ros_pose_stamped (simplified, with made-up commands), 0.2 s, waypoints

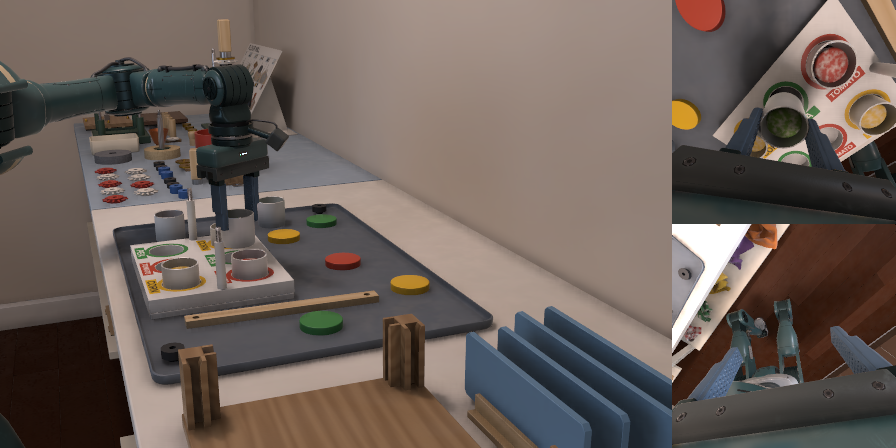R 269 -175 296, -1 0 -100, 0 -100 0, 110. L 374 391 100, 0 0 -100, -42 -91 -1, 52. Base. Camera 860 -734 448, -26 92 -29, 96 27 -2
right_pose: {position: {x: 0.2688, y: -0.1745, z: 0.2960}, orientation: {x: -1.000, y: 0.000, z: 0.003, w: 0.001}}
right_gripper: {position: 0.1100}
left_pose: {position: {x: 0.3739, y: 0.3909, z: 0.0995}, orientation: {x: -0.976, y: 0.216, z: -0.002, w: 0.002}}
left_gripper: {position: 0.0524}
base: {forward: 0.0000, left: 0.0000, turn_left: 0.000}

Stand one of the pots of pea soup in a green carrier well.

left_pose: {position: {x: 0.3730, y: 0.3885, z: 0.0971}, orientation: {x: -0.976, y: 0.216, z: -0.002, w: 0.001}}
left_gripper: {position: 0.0492}
base: {forward: -0.0002, left: -0.0001, turn_left: 0.000}
